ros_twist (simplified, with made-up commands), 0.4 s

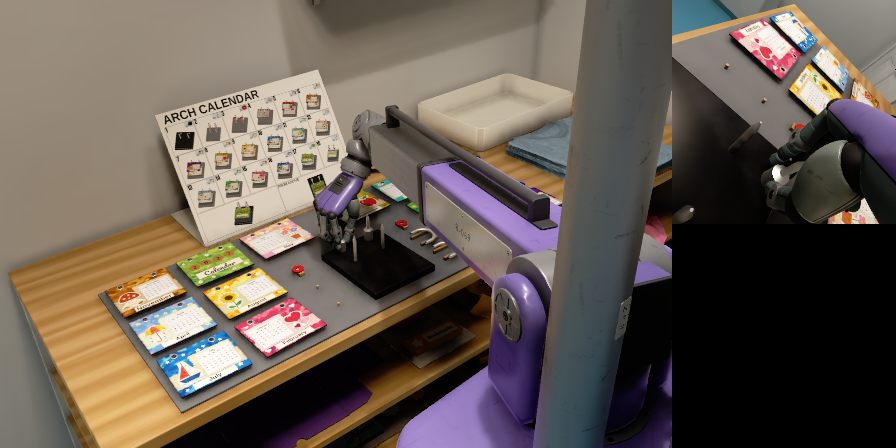R 696 -175 48, 0 0 -100, -3 100 0, 11, tips 15 35 122, 23 62 123, 6 60 123, -8 30 73, -16 31 63. Base. Camera -244 536 785, 69 -51 -51, -63 -78 -6

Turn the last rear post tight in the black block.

twist: {linear: {x: -0.006, y: 0.002, z: -0.001}, angular: {x: 0.01, y: 0.01, z: -1.93}}
gripper: {position: 0.000}
thumb: {thumb_x: 0.002, thumb_y: 0.014, thumb_z: -0.007}
index: {index_x: 0.000, index_y: -0.007, index_z: -0.003}
middle: {middle_x: 0.001, middle_y: -0.008, middle_z: -0.003}
ring: {ring_x: 0.001, ring_y: -0.004, ring_z: -0.013}
little: {little_x: 0.002, little_y: -0.004, little_z: -0.007}
cmd_vel: {linear: {x: 0.000, y: 0.000}, angular: {z: 0.000}}
